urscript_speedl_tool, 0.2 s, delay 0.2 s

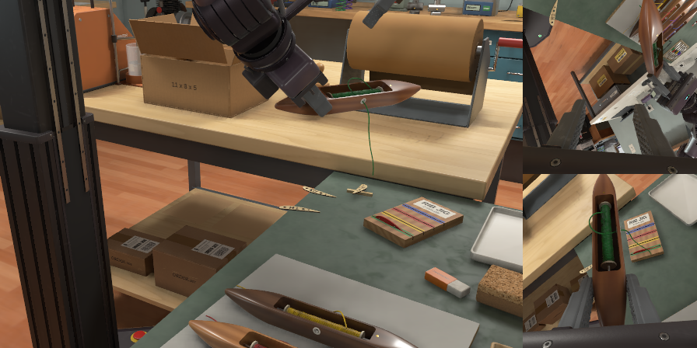R 70 190 717, 48 63 61, 51 36 -78, 34. L 192 104 936, -60 63 -50, 16 -52 -84, 50. Camera 1245, 0 39 92, 100 -1 0

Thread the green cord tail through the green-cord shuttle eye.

speedl(in_tool([0.011, 0.070, 0.017, -0.50, 0.25, 0.35]), a=5) # right
rq_move(199) # right
speedl(in_tool([0.000, 0.000, 0.000, 0.00, 0.00, 0.00]), a=5) # left
rq_move(139) # left
